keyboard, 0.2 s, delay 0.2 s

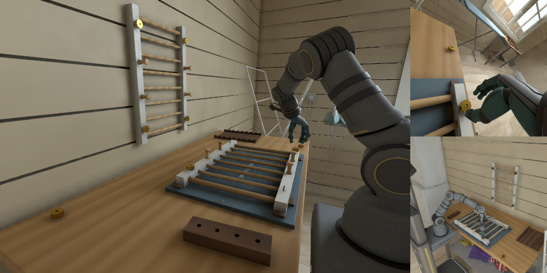R 376 215 795, -7 100 -1, 98 7 18, 31, tips 13 18 105, 20 61 106, 5 61 105. Base. Camera 309, 0 24 97, 100 0 0

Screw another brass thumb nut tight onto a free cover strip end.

> a1 r23 s1
